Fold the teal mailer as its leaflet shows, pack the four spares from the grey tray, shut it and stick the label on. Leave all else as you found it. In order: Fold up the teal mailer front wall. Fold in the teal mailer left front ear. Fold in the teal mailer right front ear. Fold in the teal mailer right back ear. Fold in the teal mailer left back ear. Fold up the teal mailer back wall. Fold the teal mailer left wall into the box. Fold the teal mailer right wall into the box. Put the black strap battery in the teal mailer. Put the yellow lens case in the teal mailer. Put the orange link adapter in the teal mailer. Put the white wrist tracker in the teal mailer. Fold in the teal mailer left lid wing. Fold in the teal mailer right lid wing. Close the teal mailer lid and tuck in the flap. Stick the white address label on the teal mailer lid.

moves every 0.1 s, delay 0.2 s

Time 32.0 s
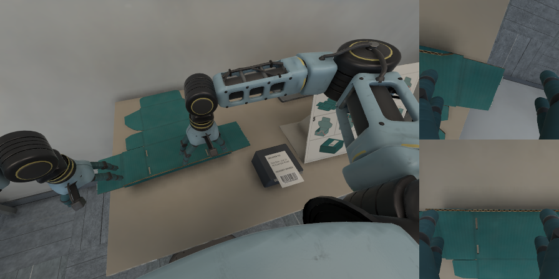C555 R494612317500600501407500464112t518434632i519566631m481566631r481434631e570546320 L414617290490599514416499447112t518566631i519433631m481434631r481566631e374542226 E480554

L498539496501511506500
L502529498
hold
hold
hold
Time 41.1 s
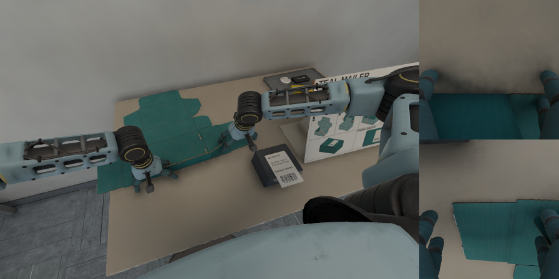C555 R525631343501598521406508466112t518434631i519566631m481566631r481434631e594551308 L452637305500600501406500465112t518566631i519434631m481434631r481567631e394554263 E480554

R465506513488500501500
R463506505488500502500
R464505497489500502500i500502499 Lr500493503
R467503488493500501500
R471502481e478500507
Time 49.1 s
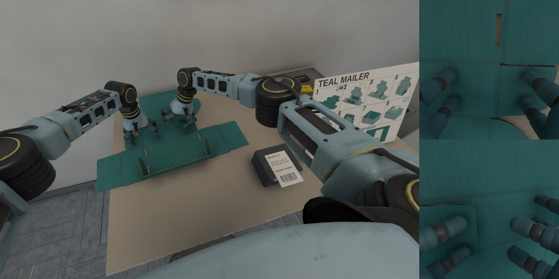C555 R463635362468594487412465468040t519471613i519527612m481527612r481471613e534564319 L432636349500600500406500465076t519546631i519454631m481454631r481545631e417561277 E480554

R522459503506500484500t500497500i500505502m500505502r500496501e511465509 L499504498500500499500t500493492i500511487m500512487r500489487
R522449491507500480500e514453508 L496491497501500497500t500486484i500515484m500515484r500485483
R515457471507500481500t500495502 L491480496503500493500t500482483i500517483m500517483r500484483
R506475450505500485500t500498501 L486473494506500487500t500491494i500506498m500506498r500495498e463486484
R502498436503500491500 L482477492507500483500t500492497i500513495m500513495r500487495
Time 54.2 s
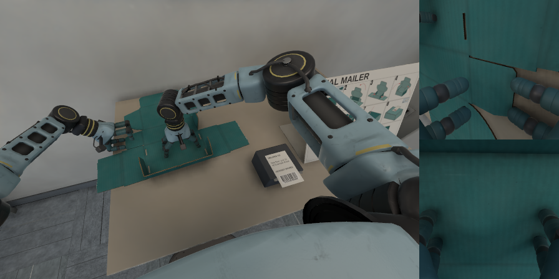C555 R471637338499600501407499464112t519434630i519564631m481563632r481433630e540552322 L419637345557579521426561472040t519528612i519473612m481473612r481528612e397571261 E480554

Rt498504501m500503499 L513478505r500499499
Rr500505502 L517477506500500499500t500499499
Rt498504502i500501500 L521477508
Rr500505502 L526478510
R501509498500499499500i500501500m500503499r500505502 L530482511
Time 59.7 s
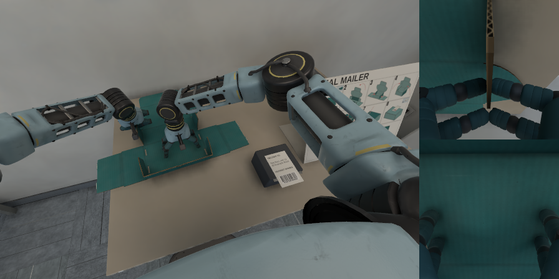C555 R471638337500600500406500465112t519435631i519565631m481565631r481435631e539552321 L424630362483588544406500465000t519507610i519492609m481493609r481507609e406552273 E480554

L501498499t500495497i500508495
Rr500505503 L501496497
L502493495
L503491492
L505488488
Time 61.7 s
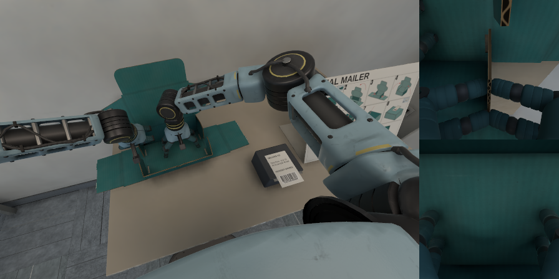C555 R471637337500600500406500465112t518435631i519565631m481565631r481435631e539552321 L434624336483587546406500465000t519507609i519493609m481495606r481505607e394543263 E480554

Lt500493495m500506499
Rr500505502
hold
Rm500495501
R502500499t500512500i500487500m500487500r500514501
R503482498i500488500m500488500r500513500
R503462498t500512500i500488500m500487500r500512500
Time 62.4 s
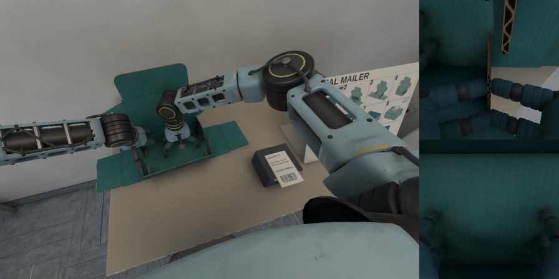C555 R471637337500600500406500465112t518435631i519565631m481565631r481435631e539552321 L434625335483587546406500465000t519507610i519493609m481495605r481506607e393544263 E480554

R503443498t500511500i500489500m500488500r500511500e514468501
R511438499t500511500i500489500m500489500r500511500
R523443503t500511500i500488500m500488500r500511500 Lt500494494i500509492m500505500
R537457508t500511500i500489500m500488500r500511500
R550474513t500510500i500489500m500489500r500511500
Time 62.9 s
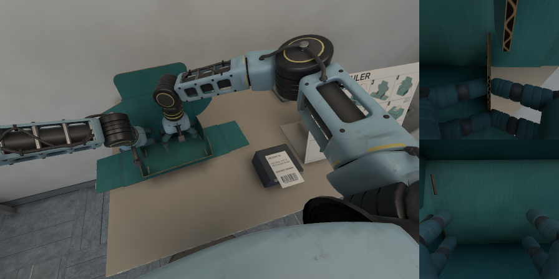C555 R472622336500600500406500465079t518454631i519548631m481548631r481452631e544544321 L435624334483587546406500465000t519507610i519493609m481495605r481506607e394543262 E480554

R552498514t500502500i500496500m500496500r500504500e544498498
R545522512t500506499i500490499m500490499r500510499e534506498
R531543508t500501500i500499500m500498500r500501500 Lm500504501
R516557504t500505499i500494499m500493499r500506499
R506552501t500505500i500495500m500496500r500505500
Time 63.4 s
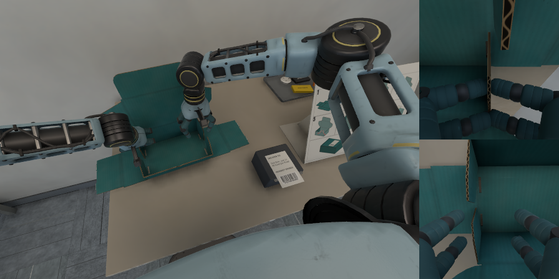C555 R490614341499600500406499465054t518465631i519536631m481534631r481465631e561539321 L434624334483587546406500465000t519507609i519493609m481496604r481506607e393543262 E480554

R500534499t500512500i500488500m500488500r500512500
Rt500505500i500495500m500495500r500505500
R498503498t500505500i500495500m500495500r500505500
Rt500505500i500495500m500495500r500505500
hold
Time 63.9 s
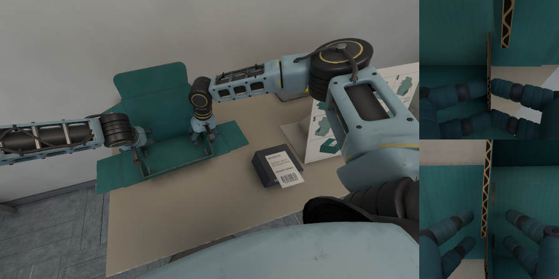C555 R493631342500600500406500465033t518476631i519525631m481524631r481475631e561547321 L435624334483587546406500465000t519507609i519493609m481496604r481506607e393543262 E480554

Rt500505500i500495500m500495500r500505500
R500500499t500505500i500495500m500495500r500505500
Rt500505500i500495500m500496500r500505500 Li500509492m500503502
Rt500505500i500495500m500495500r500505500
Rt500505500i500495500m500496500r500505500
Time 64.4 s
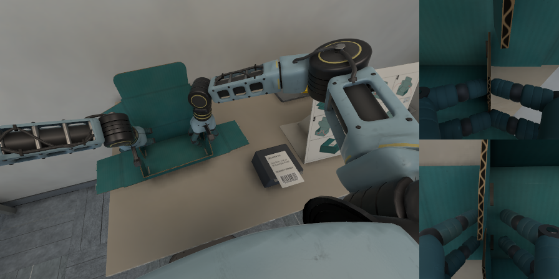C555 R493631342500600500406500465020t518483631i519519631m481518631r481482631e561547321 L434624334483587546406500465000t519507609i519493609m481496604r481506607e393543262 E480554

Rt500505500i500495500m500496500r500505500
Rt500505500i500495500m500495500r500505500
Rt500505500i500495500r500505500
Rt500505500i500495500m500495500r500505500
Rt500504500i500495500m500495500r500505500
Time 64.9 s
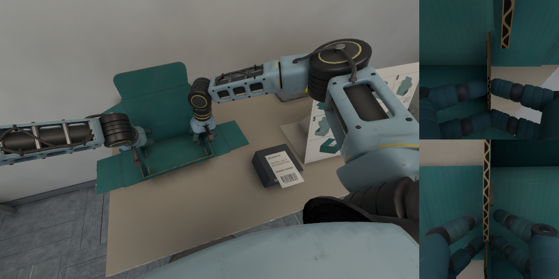C555 R493631342500600500406500465005t518490631i519512631m481512631r481488631e561547321 L434624334483587546406500465000t519507609i519493609m481496604r481506607e393543262 E480554

Rt500500499i500500499m500495500r500503500
Rt500503498i500495498m500497498r500504498
Rt500507497i500490496m500492496r500509496
Rt500510496i500486494m500488494r500514493 Lt500493494i500510491m500502503
Rt500509496m500488494
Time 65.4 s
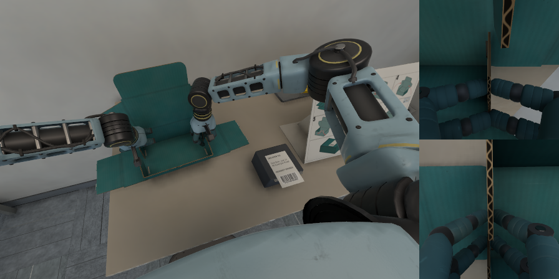C555 R493631342500600500406500465000t518493631i519509631m481508632r481492632e561547321 L434624334483587546406500465000t519507609i519493609m481496604r481506607e393543262 E480554

R500502500
R499506502
R498510504r500512494
R498514505
R499516505
R500516503
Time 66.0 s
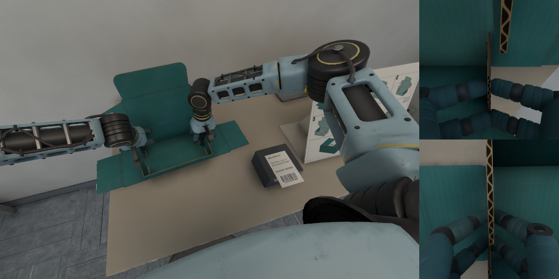C555 R493632343500600500406500465000t518494631i519508631m481507630r481493631e560547322 L434625335483587546406500465000t519507609i519493609m481496605r481506607e393543263 E480554

R500515502
R501515501
R501515500
Li500510490m500501504
hold
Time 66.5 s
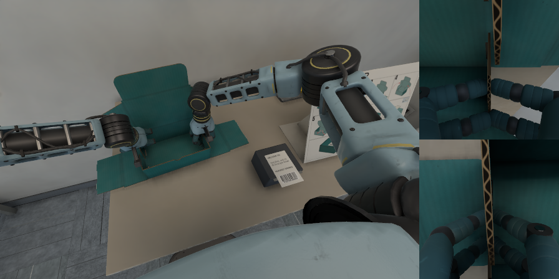C555 R492636344499600500406500465000t518494631i519508631m481507630r481493630e559550323 L434625335483587546406500465000t519507609i519493609m481496604r481506607e393544263 E480554

hold
Lt500496497i500505495m500501502r500496497
Lt500500501i500500501m500500501r500500501
Lt500502500i500498500m500498500r500502500
Lt500504500i500496500m500496501r500504500
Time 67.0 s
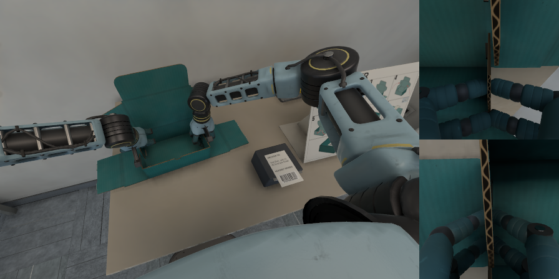C555 R492636345499600500406499465000t518494630i519508631m481507630r481493630e558550323 L434625335483587546406500465000t519507609i519493609m481495604r481506607e393544263 E480554

Lt500510499i500490499m500488503r500510500
Lt500514499i500485499m500480505r500513500
Lt500510500i500489500m500481506r500511501
Lt500505500i500495500m500491503
Lm500499501
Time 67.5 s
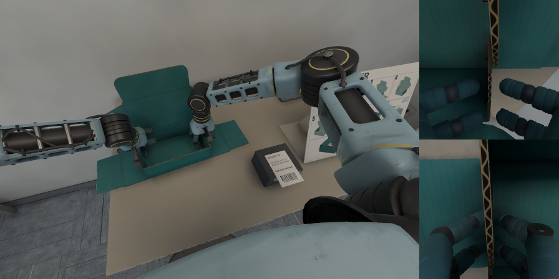C555 R492636344500600500406500465000t518494630i519508630m481507630r481493630e559550323 L434625335483587545406500465023t519520609i519481609m481482607r481517608e394544263 E480554

hold
L499490495499500499500t500505503i500494503m500496503r500506503
L498473486499501497500
L489464477497502493500t500504502e476481469
L475469471494503487500e466484452
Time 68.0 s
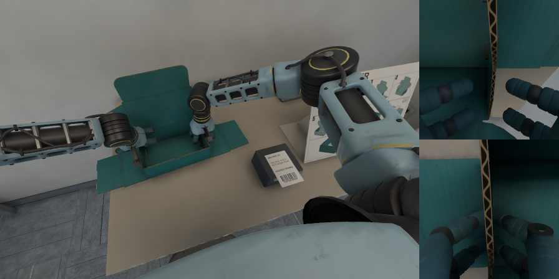C555 R492636344500600500406499465000t518494630i519508630m481507630r481493630e558550323 L434624334484588545406500465033t519525611i519476611m481476610r481524610e393543263 E480554

L462478468492504482500
L456485468490504479500
L454488468490505479500
Re495500501 L455490470490505478500
L459497473491505478500
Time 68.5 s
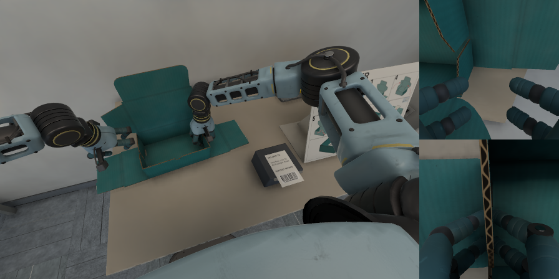C555 R492636344500600500406500465000t518494630i519508630m481507630r481493630e559550323 L423613322504593537406517469039t519527612i519472612m481473612r481527612e381539244 E480554

L464507477493504477500
L471516483495503477500
L476525488496502477500e497516488
L480533491497502478500e499516500
L482542493497502479500
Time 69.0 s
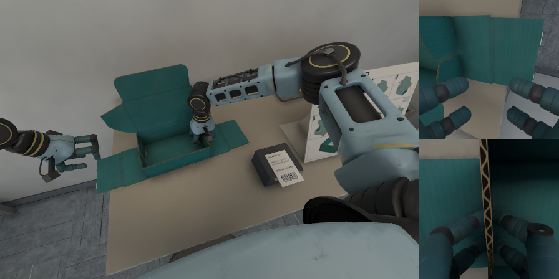C555 R492636345500600500406500465000t518494630i519508630m481507630r481493630e558549323 L408614312536590526414543472039t519527612i519472612m481473612r481527612e374545225 E480554

L486546494498501484500
L491543496499500490500
L496532498
L499518499
L500508500
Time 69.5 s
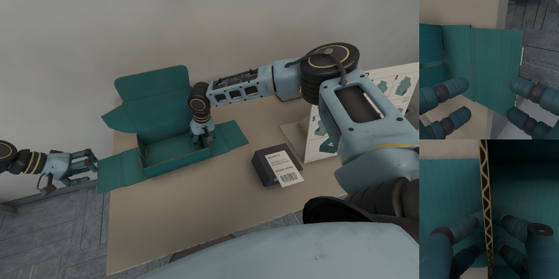C555 R492636344500600500406500465000t518494630i519508630m481507630r481493630e558549323 L402631309557579523427561471039t519527612i519472612m481473612r481527612e374554227 E480554

hold
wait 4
L501499501
L501499502
hold
hold
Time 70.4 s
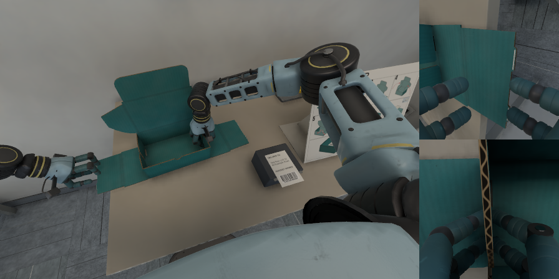C555 R492636344500600500406500465000t518494630i519508630m481507630r481493630e558549323 L402634308557579523427562471039t519527612i519472612m481473612r481527612e375556228 E480554

hold
L500511500499501500500
L500521499
L503527501
L508524503
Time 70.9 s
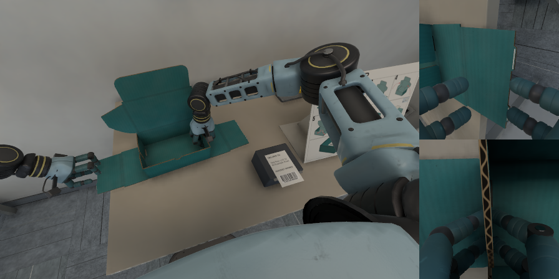C555 R492636344500600500406500465000t518494630i519508630m481507630r481493630e558549323 L402635309557579522427561471039t519527612i519472612m481473612r481527612e375556229 E480554

L518515507
L526506510e503500511
L525492510e501493507
L519479508501500499500t500502501i500499501m500498501r500502501e499489501
L511466505503500494500e497490493
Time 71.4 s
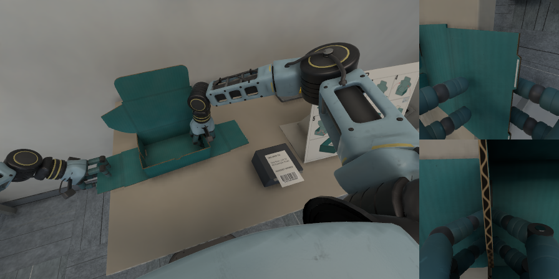C555 R492636344500600500406500465000t518494630i519508630m481507630r481493630e558549323 L407642311558579522426561471039t519527612i519472612m481473612r481527612e376559233 E480554

Re499506500 L508457503505500488500
L511450504506500483500
L516445507507500480500
L524443510508500479500
L532446513508501479500
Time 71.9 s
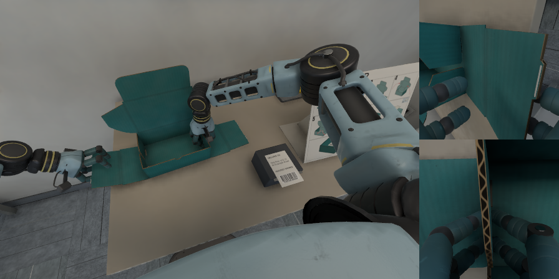C555 R492636344500600500406500465000t518494630i519508630m481507630r481493630e558549323 L413627313567570526435572475041t519529613i519471613m481472612r481529613e375556230 E480554

L538452515508501479500e501510498
L542459517508501478500e503519502
L544468518508500478500e506528507
L546476519508500479500e508531508
L552484521507499482500e512536514
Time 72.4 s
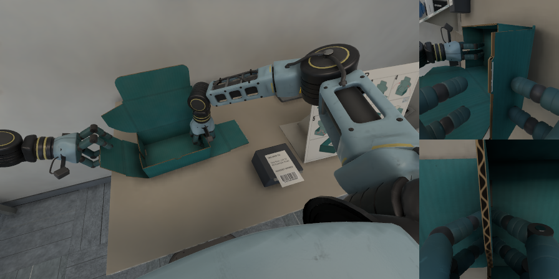C555 R492636345500600500406500465000t518494630i519508630m481507630r481493630e558549323 L426606318584544532459590484042t519529613i519471613m481472613r481529613e375558228 E480554

L552493520506499485500e516540517
L532511512504499490500e516540508
L506530502502500496500e515538498
L489545496498500505500e510526495
L488551495494500514500
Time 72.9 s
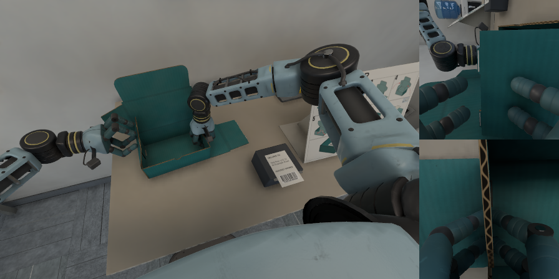C555 R492636344500600500406500465000t518494630i519508630m481507630r481493630e558549323 L444602325591522535479598492041t519529613i519471613m481472613r481528613e379573233 E480554

L495540498492500520500
L502525501491500523500
L505511503491499524500
L506506503491499524500
L506505503491500524500
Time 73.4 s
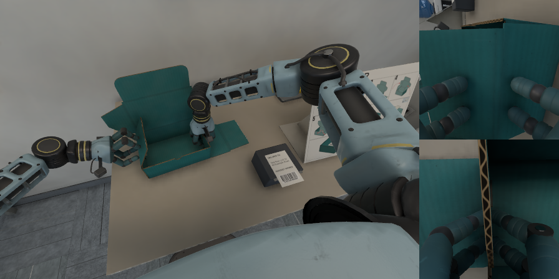C555 R492636345500600500406500465000t518494630i519508630m481507630r481493630e558549323 L441617324585543532460590484041t519529613i519471613m481472613r481529613e382577233 E480554

L507505503491500524500
L507505503490500524500
L506505503491500524500m500499501
L505505503491500524500
L504505503491500523500e509483527
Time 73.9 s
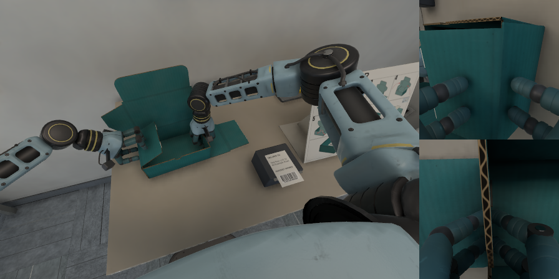C555 R492636345500600500406500465000t518494630i519508630m481507630r481493630e558549323 L443620324565572525433570474041t519529613i519472613m481472612r481529613e381569239 E480554

L503504502493500517500e507486520
hold
Li500499501
Lm500499501
hold
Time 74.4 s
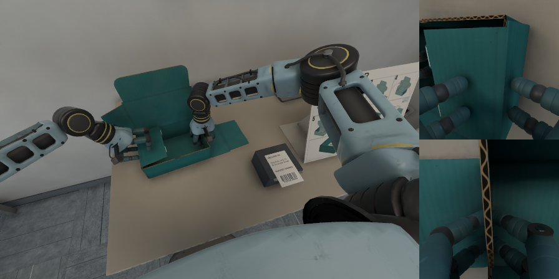C555 R492637344500600500406500465000t518494630i519508630m481507630r481493630e558549323 L443622325546587517419549468041t519529613i519472613m481471613r481529613e383563248 E480554

hold
L503506501498500506500
L504510501496500511500
L503512502494500514500
L502510502494500514500
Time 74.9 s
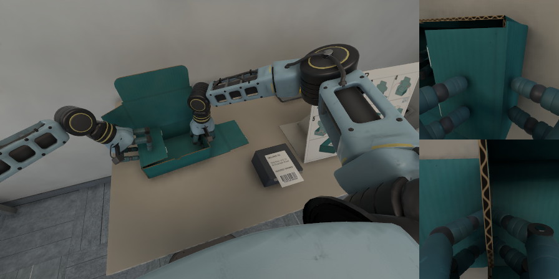C555 R492637344500600500406500465000t518494630i519508630m481507630r481493630e558549323 L443623324543589516417546468042t519529613i519471613m481471613r481529613e384563249 E480554

L501509502495500514500
L501509501495500513500i500500499
L501513500496500511500
L500517500496500509500t500499500
L499520500496500510500t500496499i500505499m500506498r500494498
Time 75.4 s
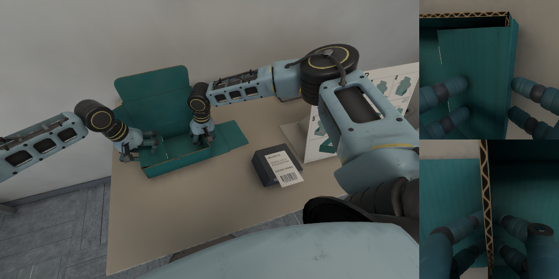C555 R492637344500600500406500465000t518494630i519508630m481507630r481493630e558549323 L443627325525596509410527465042t519529613i519471613m481471613r481529613e388561256 E480554

L497522499496500511500
L496521499496500511500t500497498i500505499
L495519498496500511500i500503499m500503499
L494513498495500511500t500498498i500503498m500504498r500497498e512497513
L493508497496500511500t500497497i500504496m500505496r500496496
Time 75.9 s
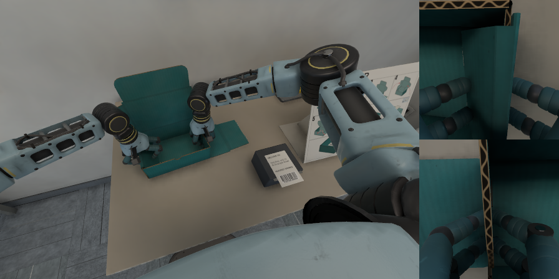C555 R492637344500600500406500465000t518494630i519508630m481507630r481493630e558549323 L442634324511599504407512464033t519525611i519476611m481476611r481524611e393562261 E480554

L493506498496500510500t500495496i500506495m500506495r500494495
L495507498497500507500t500493496i500508495m500508495r500492495
L495507499498500505500i500508496m500508496
Lr500495498
Li500507498m500507498r500495498
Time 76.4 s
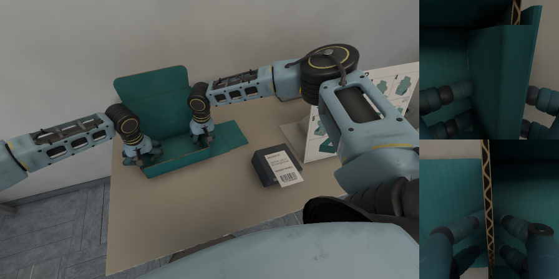C555 R492636344499600500406499465000t518494630i519508630m481507630r481494630e558549323 L440637323498600499407498464023t519519607i519480607m481480607r481517606e396561265 E480554

Lt500497498i500508497m500508497r500494497
hold
Li500509497m500509497r500493497
Lt500497498i500509496m500509496r500493496
Lt500496498i500510496m500510496r500492496
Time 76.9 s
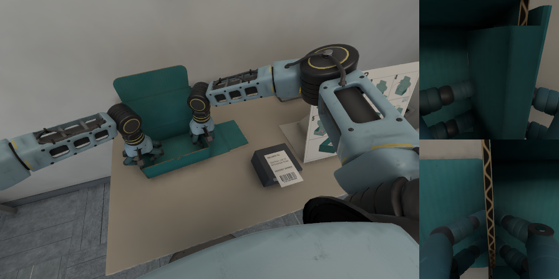C555 R491636344499600500406499465000t518495630i519508630m481507630r481494630e557549323 L440637323496600499407496464021t519517607i519480606m481480606r481517606e397561266 E480554

Lt500496497m500510495r500492495
Lt500496497i500510495m500511495r500491494
Lt500496497i500510495
L497504499t500496497i500509496r500492495
Lt500496496r500492495
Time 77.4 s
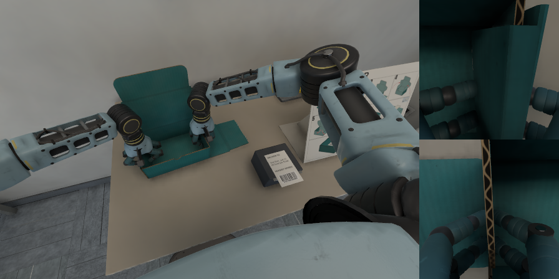C555 R492636344499600500406499465000t518495630i519508630m481507630r481493630e558549323 L439638323496600499407496464016t519516607i519484605m481484605r481515605e397561266 E480554

L498501499t500496496
Lm500506497r500492495
Lt500496496i500506498m500506497
L499500500i500506497m500506497r500492495
hold
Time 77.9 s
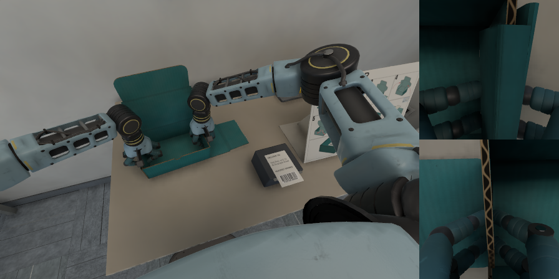C555 R492636344499600500406499465000t518494630i519508630m481507630r481493630e558549323 L439638323496600498407495464010t519513606i519488604m481488604r481512604e397561266 E480554

Lt500497496i500505498m500505498
Li500504498r500494496
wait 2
L500499500t500498497i500502498m500503498r500496497
L501498500t500500499i500501499m500501499r500499499
Lt500502500i500499500m500498500r500501500
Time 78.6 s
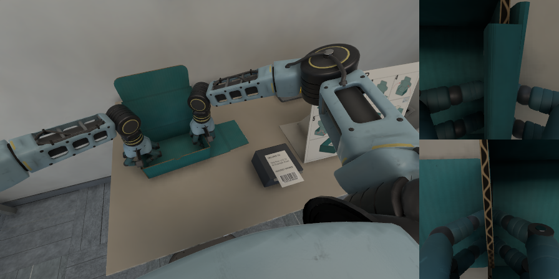C555 R492636344500600500406500465000t518494630i519508630m481507630r481493630e558549323 L439638323496600498407496464007t519512606i519489604m481489604r481511604e397561265 E480554

Lt500504500i500497500m500496500r500503500
L500500501i500496500r500503500
L500500501i500497500
Lm500498500
Lt500502501i500497502m500497502r500503502
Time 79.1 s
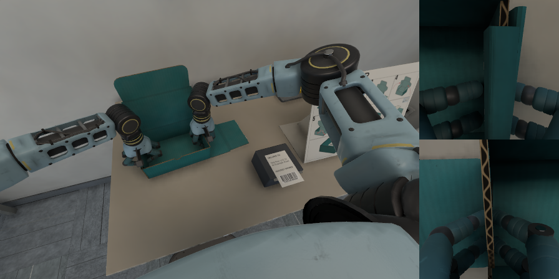C555 R492636344500600500406500465000t518494630i519508630m481507630r481493630e558549323 L439637323496600498407496464015t519517607i519486604m481486605r481514604e397561265 E480554

L500503500i500496503m500496503r500504503
L500505500t500497502i500501504m500501504r500499504
Lt500497502i500502503r500498503
Lt500496501i500503502m500503502r500497502
Lt500495500i500504501m500504501r500496501
Lt500495500i500505500m500505500r500495500
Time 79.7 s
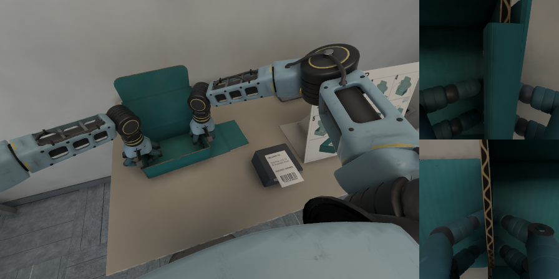C555 R492636344500600500406500465000t518494630i519508630m481507630r481493630e558549323 L439638323496600498407496464015t519515609i519485609m481484609r481515608e397562265 E480554

Lt500495500i500505500m500505500r500495500
Lt500501500i500503500m500503500r500497500
Lt500496497i500506496m500506496r500494496
Lt500492493i500512490m500512490r500489490
Lt500489491i500515486m500515486r500484486
Li500514488m500514488
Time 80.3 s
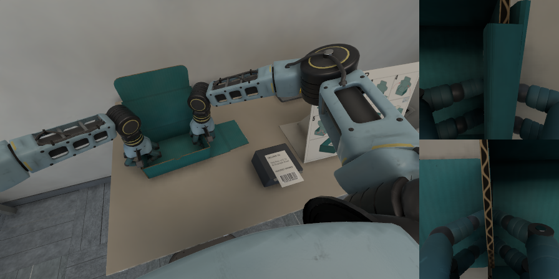C555 R492636344500600500406500465000t518494630i519508630m481507630r481493630e558549323 L439638323496600498407496464007t519512609i519489610m481489609r481512610e397562265 E480554

Li500513489m500513489r500486488
hold
Lt500491493
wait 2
L501501501500500499500t500493495i500510492m500510492r500489491
Rt500507498i500489496m500490496r500510496 L501503501t500494496i500508494m500508494r500491493
L501506501t500495497i500506495m500506495r500493494
Ri500490496m500491496 L501510501t500496497i500505496m500505496r500494495
Rr500509496 L501513501t500497498i500504497m500504497r500495496
Rt500506497 L501515500i500503498m500503498r500495497
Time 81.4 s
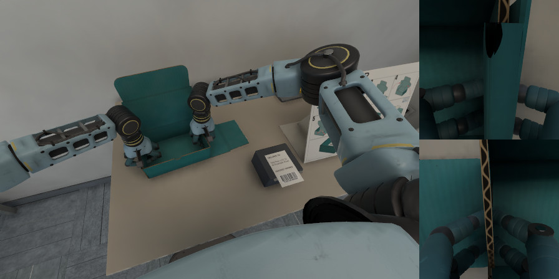C555 R492636345500600500406500465000t518495630i519508630m481507630r481493630e558549323 L439639323497600499407496464004t519510608i519490608m481490608r481510608e397562265 E480554

L501515500
Lt500497499r500496498
hold
hold
Lm500503498r500496499
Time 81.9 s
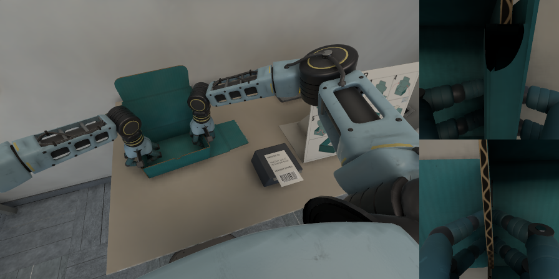C554 R492637345500600500406500465000t518494630i519508630m481507630r481493630e558550324 L439639324497600499407497464005t519511607i519490608m481490608r481511607e397563266 E480554

hold
L501513500t500496499i500504497m500504497r500494498
L501510500t500495498i500507495m500507495r500492496
L501508501
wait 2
Rt500506498i500491497m500492497
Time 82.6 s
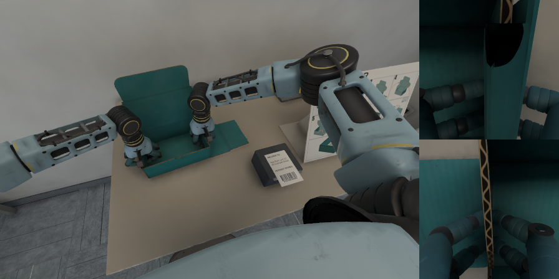C554 R492636345500600500406500465000t518494630i519508630m481507630r481493630e558550323 L439639323497600499407496464004t519511607i519490608m481490608r481511607e397562266 E480554

Rt500500501i500497500m500498500r500503500
Rt500484505i500516505m500516505r500484505
Rt500464506i500538505m500542505r500458505 L501508500
Rt500444502i500546504m500548504r500451504
Ri500542501m500548499r500448499
Ri500531496
Rt500481494i500519495m500517495r500466493
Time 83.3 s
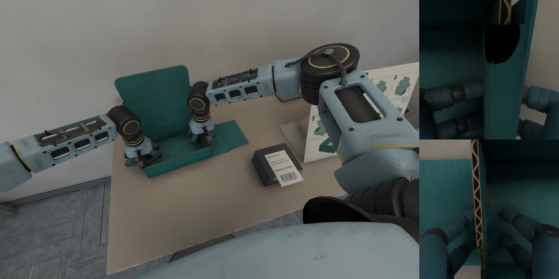C554 R491635345499600500406499465043t518473636i519533636m481533636r481472636e558549324 L439639324497600499407497464004t519511607i519490608m481490608r481511607e398563266 E480554

Rt500493497r500462490
R506513502t500500498i500501498m500500498r500473491 Lt500495497i500508494m500508494r500492495
R504502501t500512500i500489500m500489500r500501497 L500507501t500491495i500512490m500512490r500487491
R502490501t500513501i500487501m500487501r500513501 L501505501t500491494i500513489m500513489r500486490
R502479501t500515501i500486501m500486501r500515501 L501504500
